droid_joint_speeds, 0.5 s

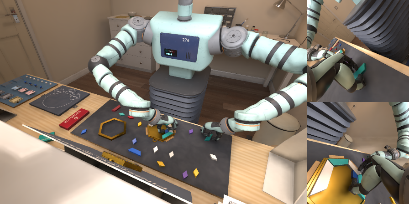R joints 79 29 -80 85 132 -62 -54, 404 69 17, -9 12 -99, -56 82 15, 15, tips 14 20 90, 14 58 91, 5 37 61. L joints 56 83 -75 117 130 -50 -66, 358 239 6, -1 -3 -100, 22 98 -3, 6, tips 15 -25 90, 15 -50 91, 5 -37 59. Torso joints 170. Base. Camera 891 210 543, -74 -33 -59, -41 91 1

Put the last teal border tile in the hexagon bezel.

[0.06, 0.03, -0.03, 0.05, 0.04, 0.03, 0.02, 0.82, 0.000, 0.000, 0.000, 0.000, 0.000, 0.000, 0.000, 0.000, 0.000, 0.00, 0.00, 0.00, 0.01, 0.00, 0.00, 0.00, 1.00, 0.000, 0.000, 0.000, 0.000, 0.000, 0.000, 0.000, 0.000, -0.006, -0.001, 0.000, 0.000, 0.000]
